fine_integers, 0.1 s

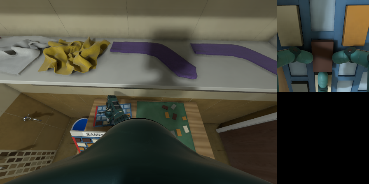R 379 240 18, 0 0 -100, 91 -42 0, 36, tips 0 -28 136, 23 13 136, -21 12 136. Base. Head 0 57. Camera 100 1 892, 54 0 -84, 0 -100 0
37890,24013,1838,-26477,-16900,-23,3600,0,-2775,13628,2326,1343,13636,-2104,1215,13615,0,0,0,11,9997

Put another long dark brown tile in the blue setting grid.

37936,24046,1657,-26482,-16891,-44,2064,0,-2096,13251,1488,400,12991,-2003,1114,13546,0,0,-3,38,9999
